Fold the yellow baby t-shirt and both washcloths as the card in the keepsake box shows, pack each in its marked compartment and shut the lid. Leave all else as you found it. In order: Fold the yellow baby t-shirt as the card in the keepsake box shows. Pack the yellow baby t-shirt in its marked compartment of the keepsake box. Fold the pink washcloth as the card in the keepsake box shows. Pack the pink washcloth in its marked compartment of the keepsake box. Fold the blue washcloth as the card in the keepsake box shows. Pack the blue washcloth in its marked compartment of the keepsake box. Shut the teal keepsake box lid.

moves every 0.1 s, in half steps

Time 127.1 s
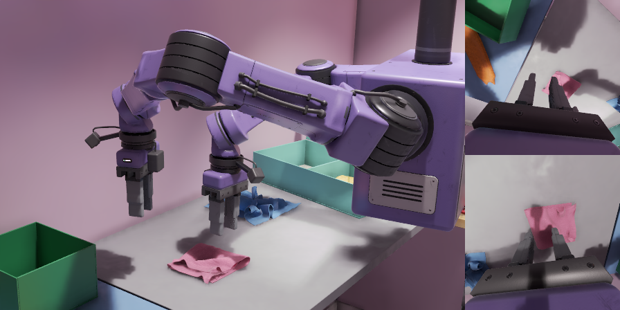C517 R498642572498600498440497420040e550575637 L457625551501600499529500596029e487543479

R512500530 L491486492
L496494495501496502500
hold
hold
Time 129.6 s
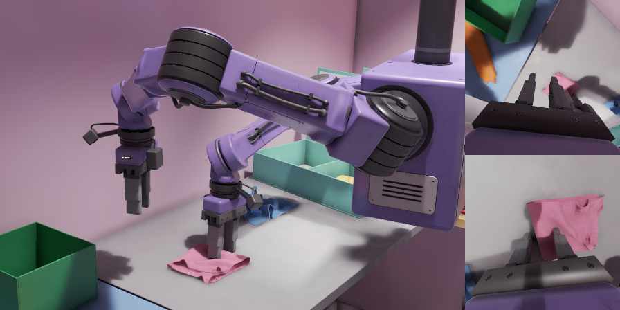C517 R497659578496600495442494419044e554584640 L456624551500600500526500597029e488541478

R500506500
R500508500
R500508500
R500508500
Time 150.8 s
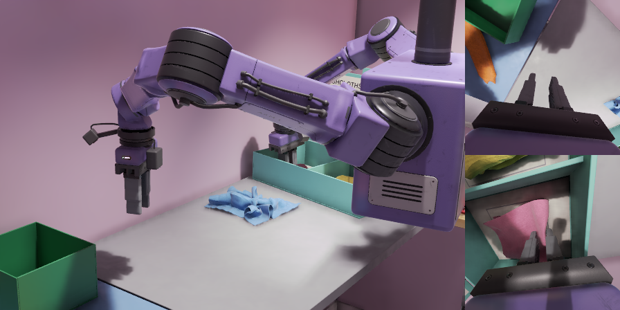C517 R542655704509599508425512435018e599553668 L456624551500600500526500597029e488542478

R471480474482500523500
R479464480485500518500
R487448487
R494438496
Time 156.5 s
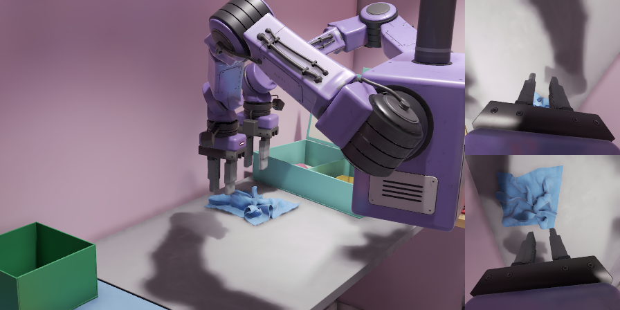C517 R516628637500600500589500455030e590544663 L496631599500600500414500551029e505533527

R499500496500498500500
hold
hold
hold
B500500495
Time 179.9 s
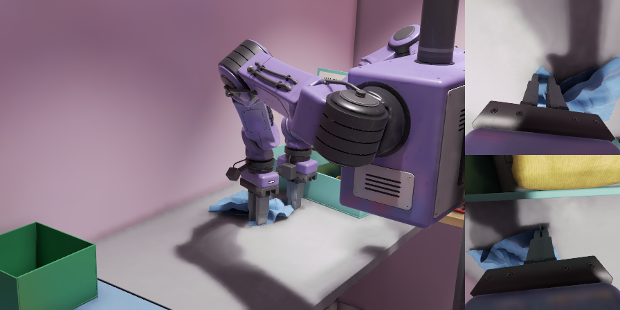C517 R542660653498600502576503435003e611557664 L518660627500600501446499584014e508556559

hold
hold
hold
L499506498497502499495
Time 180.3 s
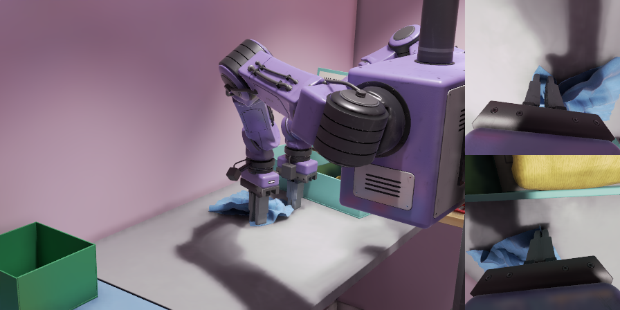C517 R542660653498600502576503435003e611557664 L518660627499600501446498584014e508556560

hold
L499508498
hold
L501508497498500501495
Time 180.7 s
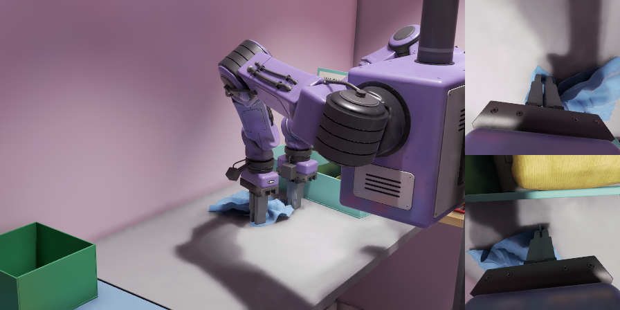C517 R542660653498600502576503435003e611557664 L518660627500600501447499585000e508556559

hold
hold
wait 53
L500500500
L501500497497500499507
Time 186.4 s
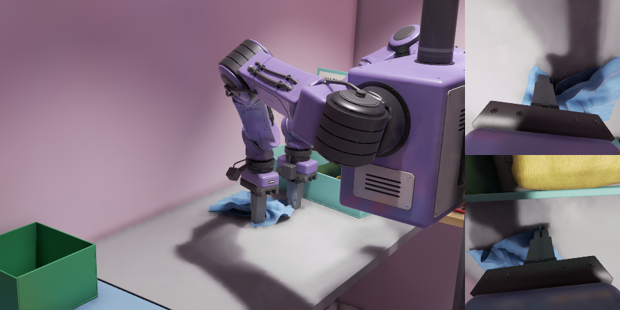C517 R542660653498600502576503435003e611557664 L518660627499600501447499585000e508556559

L501498497
L503496495497500499509
L503496495500500500500
L504496492503500501510
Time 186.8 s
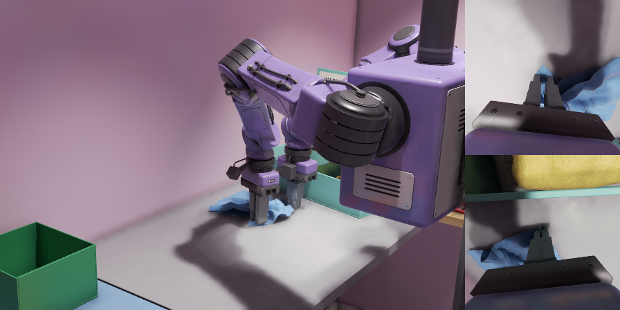C517 R542660653498600502576503435003e611557664 L518660626500600500447500585013e508555559

L506498492503500503500
L505498490506500504510
L506498487
L508500485505500503505
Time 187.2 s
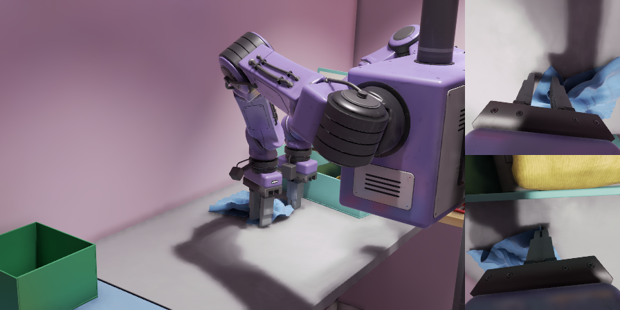C517 R542660653498600502576503435003e611557664 L520659625498600503447496585033e508552559

L506500487503500503500
L505502490503500503500
L504500494
hold
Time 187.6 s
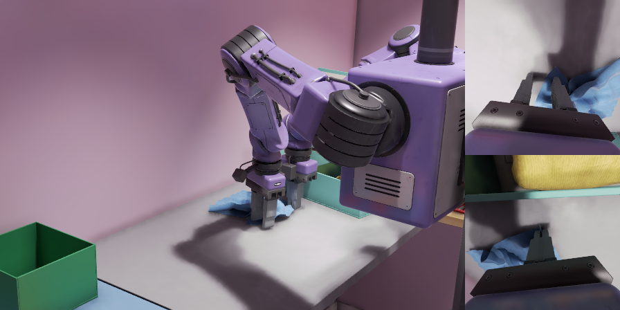C517 R542660653498600502576503435003e611557664 L520659623496600505447494584038e509549558

hold
hold
L496500506500502500497
L492500509502504499500
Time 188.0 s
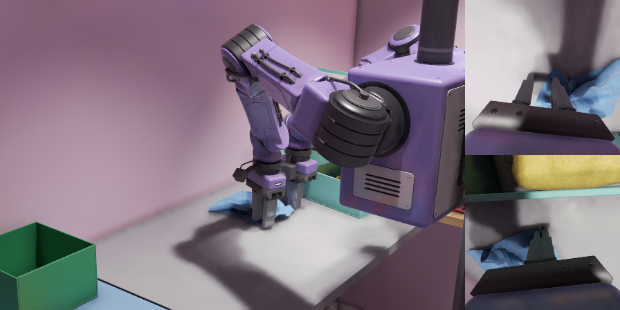C517 R542660653498600502576503435003e611557664 L520659623496600505447494585035e509549558

L488498514502506499495
L486498515502508499489
L484498516502508499500
L486498515503508501495
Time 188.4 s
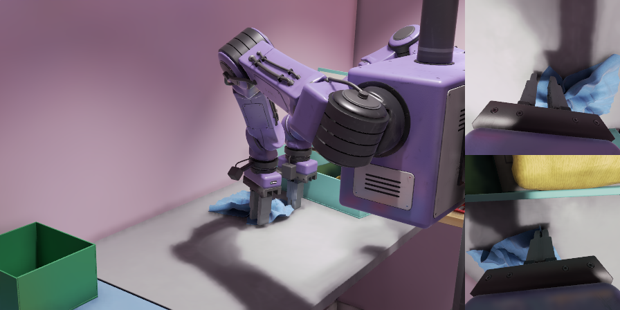C517 R542660653498600502576503435003e611557664 L518658625497600506451493587019e508550558

L487500513503508501500
L491500511501510502495
L492500509500510500500
L496500508502510499500
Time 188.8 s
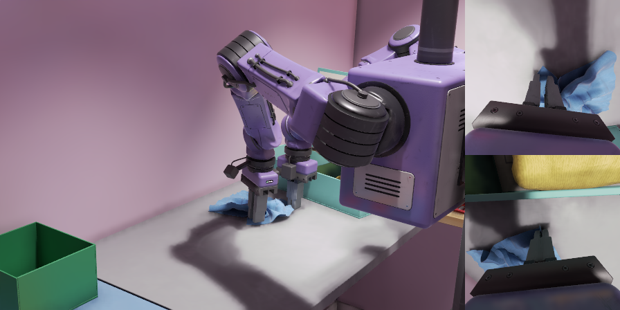C517 R542660653498600502576503435003e611557664 L517658627496600507456492589014e507552558

L497502503
L499504503
L500506500
hold
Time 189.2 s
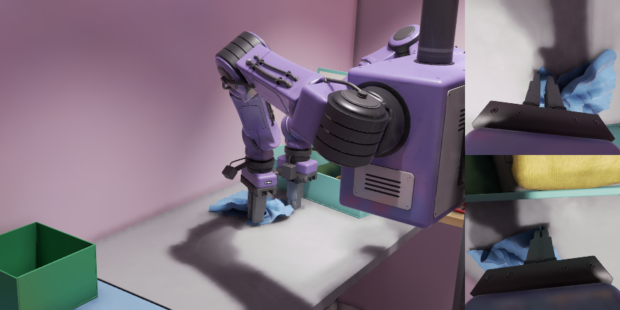C517 R542660653498600502576503435003e611557664 L517659627497600508458491590014e506552558

hold
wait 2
L499502503
L499508503
L499512503
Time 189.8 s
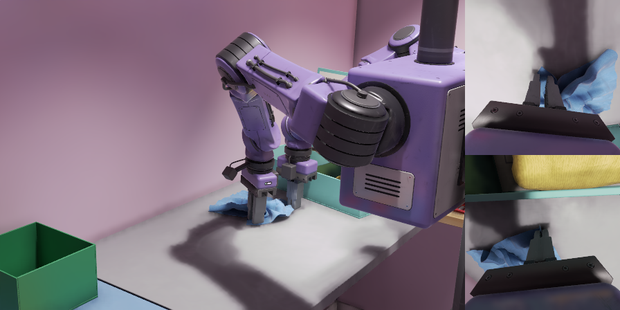C517 R542660653498600502576503435003e611557664 L517660627497600508457491590014e506553558

L499514503
L499512503
L499510503
hold
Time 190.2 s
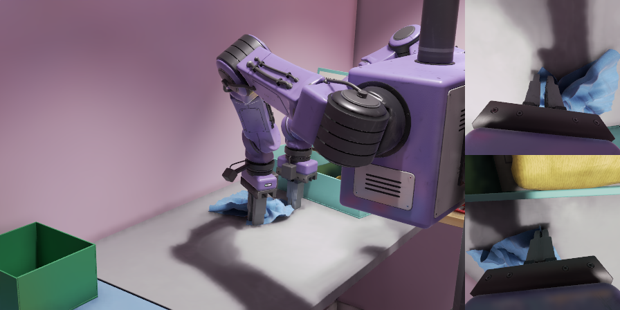C517 R542660653498600502576503435003e611557664 L517660627497600508457491590014e507554558

L499508503
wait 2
L499506503500500500505
L497506505
L497506505500500500505
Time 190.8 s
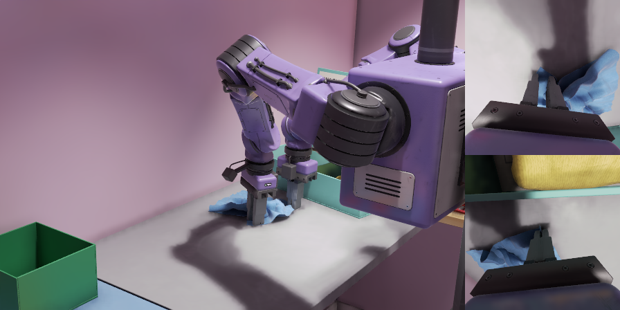C517 R542660653498600502576503435003e611557664 L516660628497600508457492590019e507554558

L496506508
L496508508500500500506
L495506510
hold
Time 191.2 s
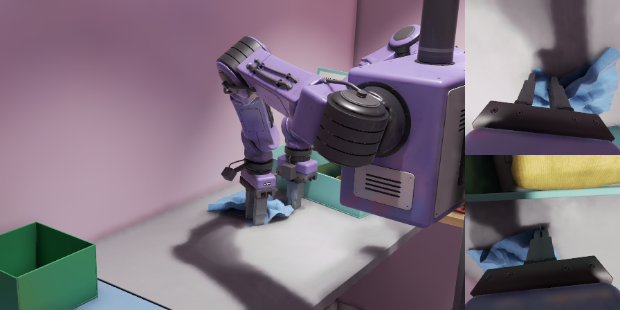C517 R542660653498600502576503435003e611557664 L516660628497600508457492590030e507555559

L496508506
hold
L497506503
hold
hold
L499508503
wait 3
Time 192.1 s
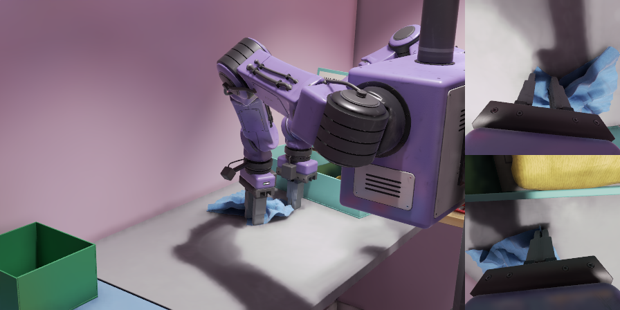C517 R542660653498600502576503435003e611557664 L516660629497600508458492590030e507555559

L499506503497500499500
hold
L499508503
hold
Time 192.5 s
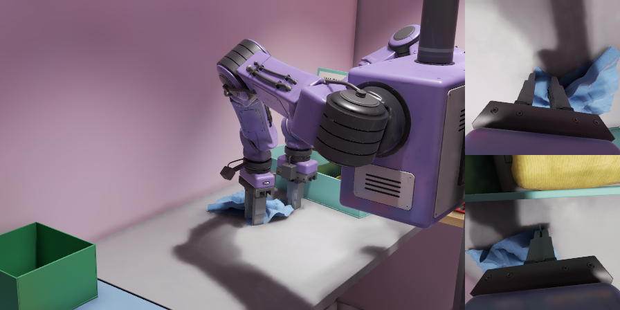C517 R542660653498600502576503435003e611557664 L516660629498600506458493590030e507556559

hold
L498506501
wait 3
L498506501500500500495
L499506503501500502500
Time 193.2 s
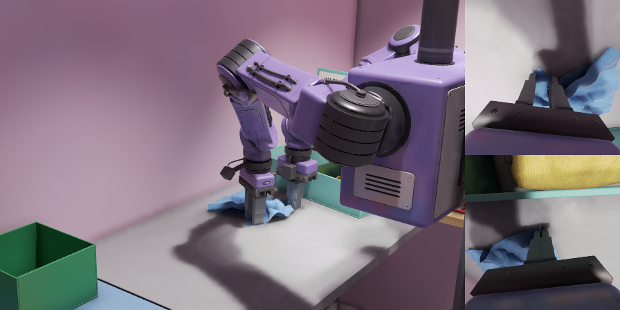C517 R542660653498600502576503435003e611557664 L516660629498600506458493590025e507556559

L499506503503500501490
L499506503505500503500
L498506501505500503496
L498508501507500502500
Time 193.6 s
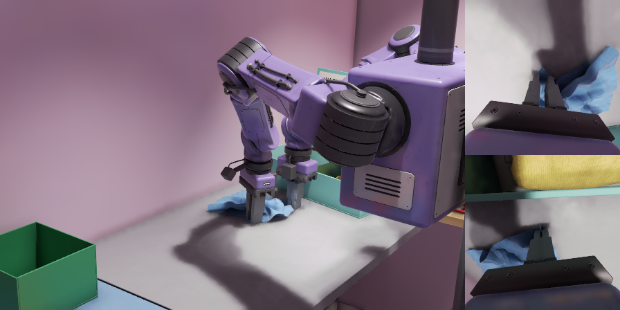C517 R542660653498600502576503435003e611557664 L516660629496600508458491590015e507555559

L498508501507500502494
L498506501508500504500
L498506501505500503495
hold
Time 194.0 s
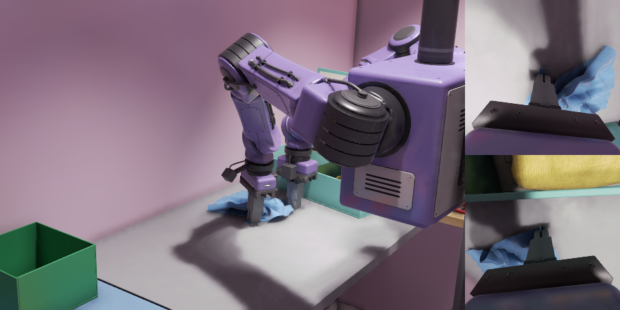C517 R542660653498600502576503435003e611557664 L516660629495599512458487590002e507553559

L498508501
hold
hold
L498506501500500500490
hold
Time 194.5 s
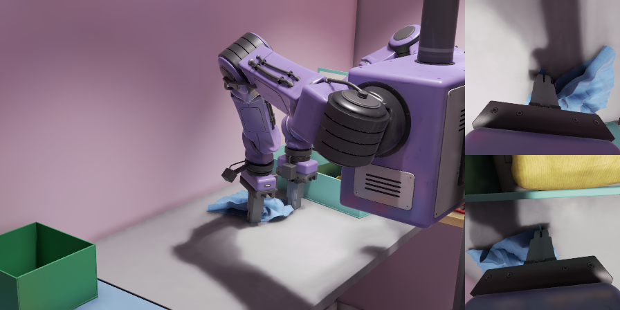C517 R542660653498600502576503435003e611557664 L516660629495599512458487590002e507553558

hold
hold
R498492501499502498500 L496492499496494499500
R497474503497504497500 L493474498493490498500
R491450505497506497500 L489450497488482495500
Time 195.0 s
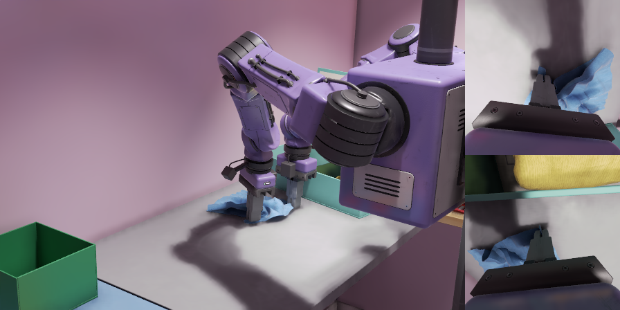C517 R542658654499600501575501434003e611557664 L515658629495599510455489589002e507552558

R489430506497508497500 L485428492485478492500
R490418503499510498500e511464494 L485418486484476490500
R490416503499508498500e520466496 L486416483485476492500
R492416501499504498500 L487418479489474493500
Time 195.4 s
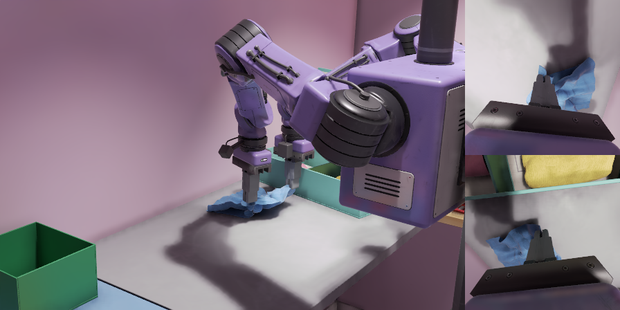C517 R540645654500600500572500430003e613551663 L512645627499600502443498582002e506546556

R492416501497498499500 L486418477492474496500
R493418498499496498500 L485418473497474499500
R492418494499494498500 L483418472498476501500
R491420492500492500500 L481420468500476500500
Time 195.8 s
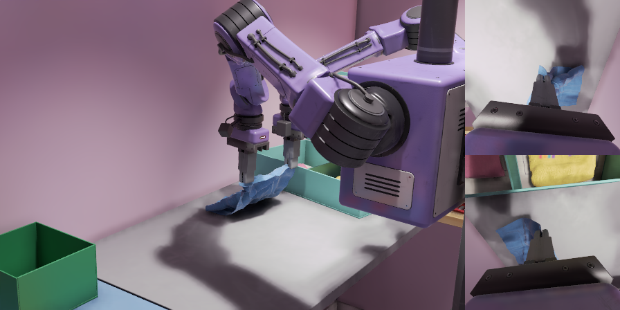C517 R539631654501600500573499432003e615545662 L510631623500600500432500573002e505536550

R491422490500492500500e510474491 L483422466500476500500e490446455
R492424488500492500500 L484424463499480498500e490448451
R492426482 L487426460497484499500e492450450
R496426474500494500500 L492424454498490501500e497448446
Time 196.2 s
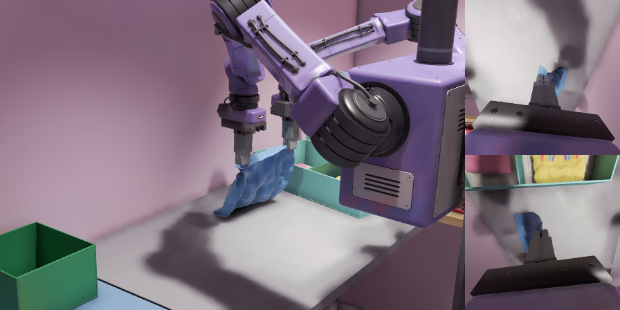C517 R538620652500600500576500435003e617540660 L508620618500600500424500565002e504527542

R499424465500494500500 L498424448498492501500
R504424455500494500500 L504424442500494500500
R506426448499494498500 L511428437500494500500
R509436443499494498500 L514436432500494500500
